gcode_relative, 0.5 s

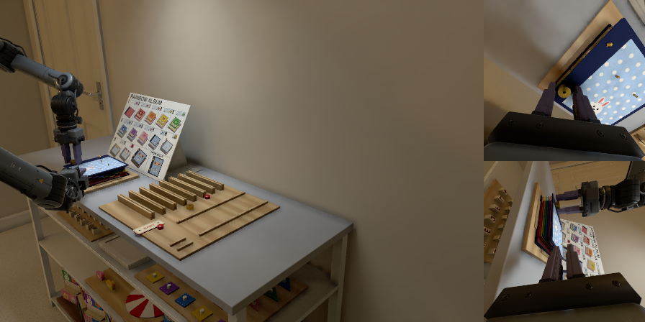R 299 -89 84, 64 77 -5, -1 7 100, 13. L 351 108 72, 0 0 -100, 52 -86 0, 35. Base. Camera -158 -1316 555, 66 67 -34, 71 -70 -1

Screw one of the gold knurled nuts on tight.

T2 G91 G1 X0.7 Y0.8 Z-0.3 A0.0 B0.0 C0.0 S32.0
